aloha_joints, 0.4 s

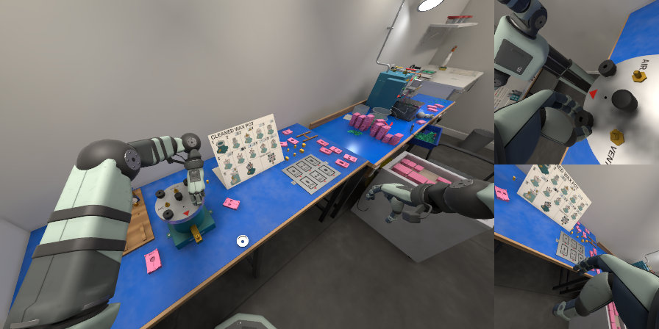R joints 171 77 27 120 66 -3 -61, 443 -366 1076, 0 -1 -100, 98 17 0, 65, tips 13 1 105, 20 78 106, 6 78 106, -8 34 56. L joints 116 13 4 62 -60 -92 -108, 483 212 1004, -1 0 -100, 95 32 -1, 22, tips 13 -23 104, 19 -58 105, 4 -55 106, -8 -36 47. Torso joints 762. Base. Camera 138 1 1501, 74 6 -67, 8 -100 0
[2.033, 0.227, 0.065, 1.081, -1.055, -1.609, -1.877, 0.27, 0.013, -0.023, 0.104, 0.019, -0.058, 0.105, 0.004, -0.055, 0.106, -0.008, -0.036, 0.047, 2.986, 1.344, 0.474, 2.093, 1.144, -0.047, -1.064, 0.80, 0.013, 0.001, 0.105, 0.020, 0.078, 0.106, 0.006, 0.078, 0.106, -0.008, 0.034, 0.056, 0.762, 0.000, 0.000, 0.000]

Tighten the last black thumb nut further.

[2.034, 0.228, 0.054, 1.083, -1.065, -1.610, -1.882, 0.29, 0.012, -0.021, 0.104, 0.019, -0.060, 0.105, 0.004, -0.056, 0.106, -0.008, -0.036, 0.047, 2.985, 1.341, 0.476, 2.096, 1.144, -0.046, -1.059, 0.80, 0.013, 0.001, 0.104, 0.020, 0.078, 0.106, 0.005, 0.078, 0.106, -0.008, 0.034, 0.055, 0.762, 0.000, 0.000, 0.000]
